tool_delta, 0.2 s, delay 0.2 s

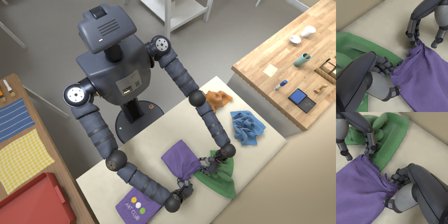R 104 993 -8, -13 79 60, 84 41 -35, 34, tips 15 22 124, 21 71 125, 4 72 125, -12 72 122, -27 74 110. L 211 993 80, -56 79 25, -17 -40 90, 35, tips 15 -22 124, 21 -71 125, 4 -72 125, -12 -72 122, -28 -75 109. Base. Camera 1839, 2 92 38, 100 -2 0

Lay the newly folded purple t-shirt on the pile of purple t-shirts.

R509500471496495498500t500499500i500500500m500500500r500500500l500500500 L508500471504496502501t500500500m500500500r500501499l500501500 B500500500
